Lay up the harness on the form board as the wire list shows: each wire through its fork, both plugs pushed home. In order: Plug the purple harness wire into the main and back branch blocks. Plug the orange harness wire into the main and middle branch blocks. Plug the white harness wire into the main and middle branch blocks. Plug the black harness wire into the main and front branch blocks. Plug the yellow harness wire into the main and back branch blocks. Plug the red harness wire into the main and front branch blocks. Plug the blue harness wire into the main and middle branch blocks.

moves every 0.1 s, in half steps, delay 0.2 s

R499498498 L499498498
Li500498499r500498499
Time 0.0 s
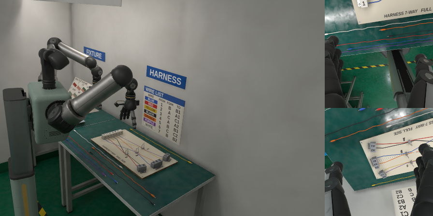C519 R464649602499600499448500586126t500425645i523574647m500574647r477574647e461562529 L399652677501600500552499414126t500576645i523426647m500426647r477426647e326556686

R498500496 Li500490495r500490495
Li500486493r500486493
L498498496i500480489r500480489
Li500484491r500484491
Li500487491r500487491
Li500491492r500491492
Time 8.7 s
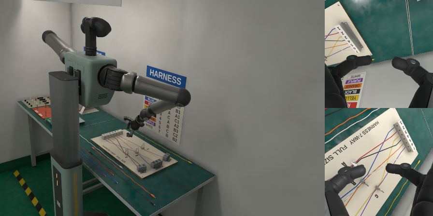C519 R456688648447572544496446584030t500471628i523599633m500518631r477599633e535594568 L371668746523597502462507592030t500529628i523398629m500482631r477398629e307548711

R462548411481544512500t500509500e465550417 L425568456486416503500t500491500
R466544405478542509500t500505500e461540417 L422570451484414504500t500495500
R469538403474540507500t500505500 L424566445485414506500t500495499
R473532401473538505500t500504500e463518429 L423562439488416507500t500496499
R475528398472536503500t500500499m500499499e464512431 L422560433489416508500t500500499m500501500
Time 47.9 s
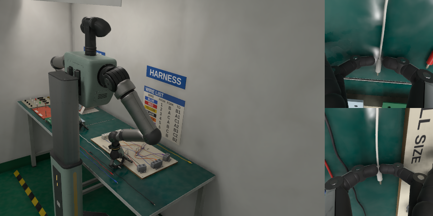C519 R449737614510599510572486568001t500490628i523595635m500508630r477595636e501645552 L343738732504600502428504431011t500515628i523404635m500486630r477404635e315594723

Lr500502501
Lt500499501i500494495m500501501r500493495
L498500496499500503500t500496501i500494494m500504501
L496502493498500505500
L499502494497500504500t500496501m500505500r500497497
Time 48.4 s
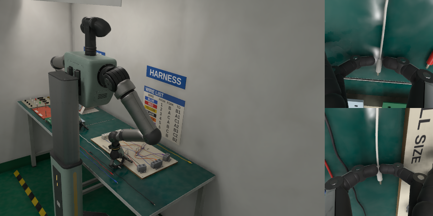C519 R449737614510599510572486568001t500490628i523595635m500508630r477595636e501645552 L343738732504600503428504431011t500515628i523403635m500486630r477404634e315594723

Lt500496500m500505500
Rt500511492m500487493 Lm500505500
Lt500500499m500503498r500500501
Lt500496497i500499499m500509495r500503502
Lt500493494i500502502m500514490r500505505
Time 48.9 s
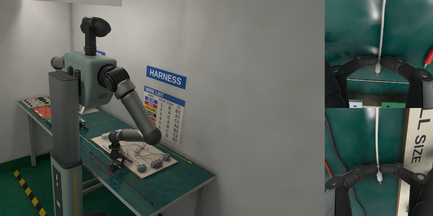C519 R449737614510599510572486568001t500490628i523595635m500508630r477595636e501645552 L342738732501600501428502430002t500511629i523401632m500491631r477398629e315594723

Lt500492495i500505504r500506505
Lt500491495i500507506m500514491r500506505
Li500508506r500506505
Lr500506505
Li500508506m500515491r500506505
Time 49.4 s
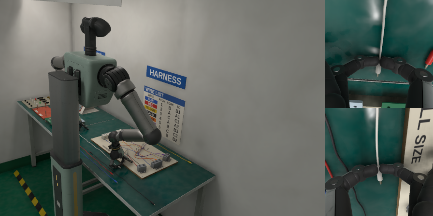C519 R449737614510599510572486568000t500490628i523595635m500508631r477595636e501645552 L342738732502600502428503430000t500510628i523402633m500493629r477402633e315594723

Lr500507505
Lr500507505
hold
R497502495498498505500t500513489m500484491 L496500493t500489493m500518488
R502484495504500512500t500518484m500475483 L500482491494502501500t500483489i500505504m500525480
R508460494509502518500i500493505m500474482 L505458493491502496500t500482488m500527478
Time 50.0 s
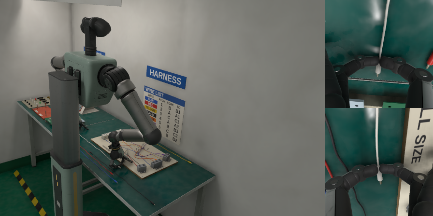C519 R449737614510599510572486568000t500490628i523595635m500508631r477595636e501645552 L343738733503600503428504430000t500510628i523405636m500493630r477405636e315594723

R515434494515502524500t500519483i500494504m500473481 L514432497490500489500t500484489i500503502m500525480r500505503
R520420494519504528500t500517486i500495503m500477486r500498501 L521418498490500485500t500487491i500502501m500522484r500505503
R534416496521504527500t500512493m500480486r500497502e550412435 L532414497490500485500t500490494i500502501m500517489r500506504
R551420498521504523500t500513491i500497501m500478484r500499501 L548420497492500484500t500489493m500519488r500505503
R572442498515502515500t500515490i500498501m500476481r500498501 L570444495493498488500t500487492i500497498m500521485r500503501
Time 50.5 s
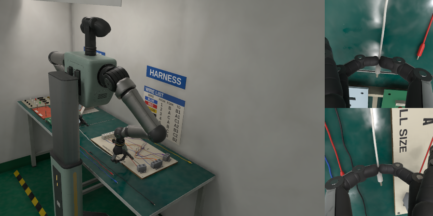C519 R451724614494598520575491566000t500491628i523587641m500507631r477589640e508634540 L345725732510599496428504431000t500509628i523413641m500493630r477412641e311583722

R591468497t500517488i500497501m500474478r500500499 L588468495498498492500t500485490m500524482r500498499
R605488497499500498500i500496502m500474479 L600486492500500496500m500523482r500500499
R606498496496500493500t500513491i500495503m500478484r500502499 L602494492501500497500t500489492i500497498m500519487r500503502
R605500494495500491500t500510494i500494503m500483489 L602498492501498497500t500491495m500515491r500502501
R603500493495500491500t500509494i500496502m500485490 L596498490503498496500i500497498r500503501
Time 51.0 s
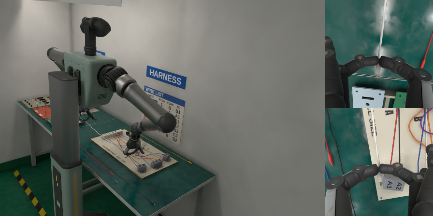C519 R471711613485594530577492564000t500491629i523582643m500507631r477584643e517614529 L365712730519598492429508430000t500509629i523416643m500493631r477414642e311579721

R604500495495500491500i500499500r500503498 L598498489r500500499
R605500494495498491500 L599498491504500498500
R604500495495498491500 L598498493504500498500t500491494i500495497m500515490r500502501
R601504494495500491500i500499500r500503498 L598500493503498496500r500504502
R586518495496500493500 L582514493
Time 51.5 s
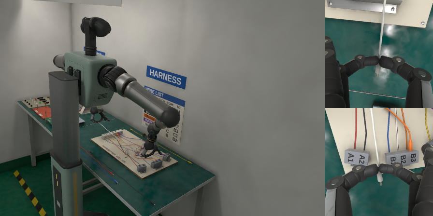C519 R500711612492596526576489565000t500490629i523578645m500507631r477586642e520606528 L393712728522597494430511429000t500509629i523416643m500493631r477419643e320593727

R567532494497500495500 L564530493502500499500e555548514
R537542497500500496500e504514516 L531544495
R512550496 L511548499
R496546500 L498546496
R492538502 L499538494
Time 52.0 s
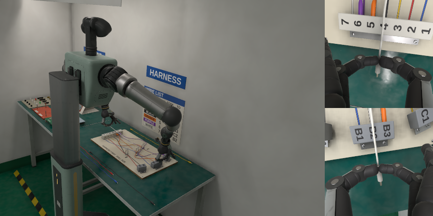C519 R521718611497597523575487565000t500490629i523577645m500507631r477586642e521607531 L413718727523597495431513429000t500509629i523411640m500493631r477422645e333606730

R490512507503500496500 L504514491
R488488511507500492500 L511490487498500501500
R486476512512500489500 L513476486496500502500
R481474512516500487500 L517470484495500503500
R474476520518500486500 L530474484493498504500
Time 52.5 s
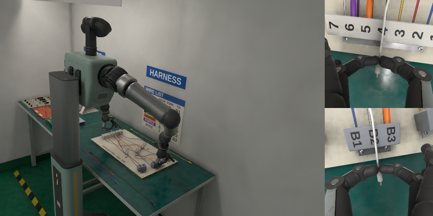C519 R520724613500597525574483565000t500490629i523577645m500507631r477587642e521611533 L415724725523597495431512429000t500509629i523411640m500493631r477422645e336611730

R467484531515500485500 L551482485493498504500
R459494542513500486500 L572494487495498503500
R450502551511500487500 L588502487495498503500
R447506550510500488500 L593504487496498502500
R449508549510500488500e491544530 L588506487496498502500e589528501
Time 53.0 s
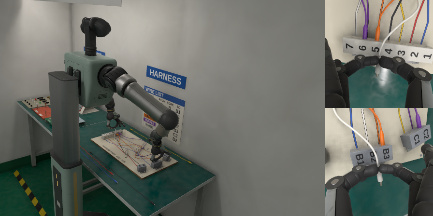C519 R513720621512592538571465561000t500490629i523577645m500507631r477587642e518612529 L426719721520597489431507428000t500509629i523411640m500493631r477422645e345615731

R461522537508500489500 L568522491
R472536524505500493500 L547536495498498501500
R485542510503500496500 L521540498
R496536500 L503534501
R501520497 L496520502
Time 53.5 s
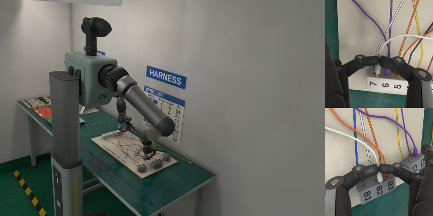C519 R502725633521587545567454558000t500490629i523577645m500507631r477587642e515623536 L447725719519597486432502426000t500509629i523411640m500493631r477422645e365623730

L497506499
hold
hold
hold
hold
hold
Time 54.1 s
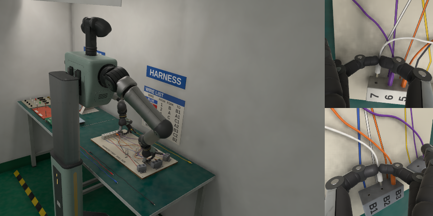C519 R502730633521587545567454558000t500490629i523577645m500507631r477587642e513626537 L448729719519597486433503426000t500509629i523411640m500493631r477422645e367625729

R498498501
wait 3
R500496496502502499500 L495494503503500501500
R501494493503504501500 L492490506504500503500
R503496492 L492492506
R505498493501502502500 L493496504501502502500
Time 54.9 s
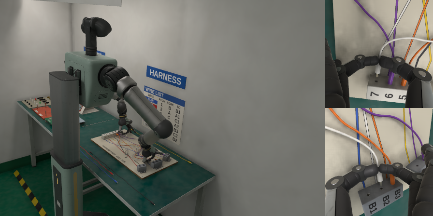C519 R502730633522586545567453557000t500490629i523577645m500507631r477587642e513626537 L447729720518598488433503426000t500509629i523411640m500493631r477422645e367625729

R504500495 L493500504
R504502495 L495504503
R504502495 L493504504
R505500493 L491502505503500501500
R508500489 L490498507504500503500
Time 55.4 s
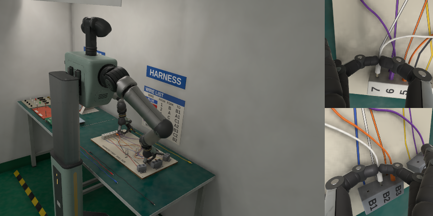C519 R503730631521586546569454556000t500490629i523577645m500507631r477587641e513625536 L446729721517598488432503427000t500509629i523411640m500493631r477422645e367625730

R510498488t500511493i500501500m500482487 L489498508t500490493m500517488
R508498489t500513491m500479484 Lt500488492m500520486
Rt500515490m500477482 L490500507501500502500t500486490m500522483
Rt500516488m500474479 Lt500485489m500525481
Rt500518486m500472476 Lt500483487m500527478
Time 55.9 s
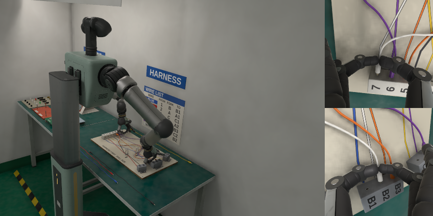C519 R504730631521586546569454556000t500490629i523578645m500507631r477587641e514625535 L445729722516598489432503427000t500509629i523411640m500493631r477422645e366624730

R506500490t500519486m500471475 L490498507501500502500t500481485m500529475
R511500487499502498500 L488500511499502507500t500482486m500527477
R516500483 L483500516498502513500t500484489i500499499m500524481r500499499
R518502479496502497500 L481500519497500515500t500487490i500498499m500522484r500497498
R523502474495502496500 L475500522497500515500t500486490i500497498m500522483r500495498
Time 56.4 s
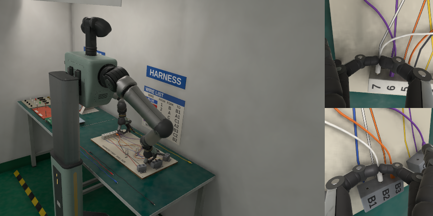C519 R504730630521586546569454556000t500491629i523578645m500507632r477587641e513624535 L444729722513598488430500428000t500509629i523411640m500493631r477422645e368624730

R521502475495502496500 L473500526499500512500
R524502474 L470502529t500488492i500497498m500519487r500496498
R526502473495502496500 L469502528t500489492i500497498m500518487r500496498
Rt500519484m500470473
Lt500487491m500520486r500497498
